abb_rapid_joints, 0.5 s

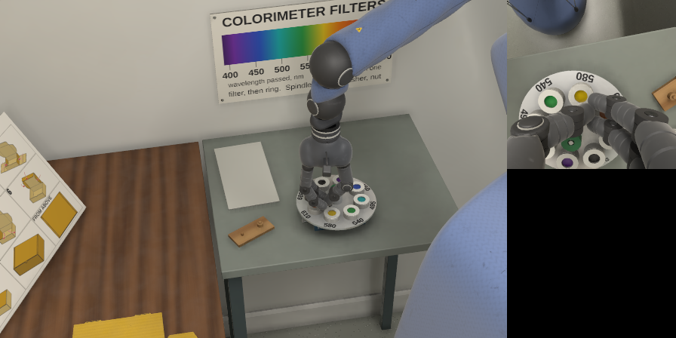R joints 112 21 -111 120 -69 11 132, 612 1 94, 0 0 -100, 56 83 0, 0, tips 0 -7 176, 15 5 178, -15 5 178. Torso joints 651. Camera -438 681 1226, 69 -33 -64, -47 -88 -5
MoveAbsJ [111.8,20.7,-110.7,119.9,-69.3,11.2,131.7], vmax, fine, tool0;
g_MoveTo 0.0;
Set_thumb [0.0,-7.1,175.8];
Set_index [15.2,4.8,177.6];
Set_middle [-15.2,4.8,177.5];
Set_torso [651.3];

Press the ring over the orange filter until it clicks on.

MoveAbsJ [110.1,19.5,-111.3,116.6,-69.1,10.3,129.6], vmax, fine, tool0;
Set_thumb [0.0,-8.2,175.8];
Set_index [15.2,4.9,176.6];
Set_middle [-15.2,3.5,177.0];
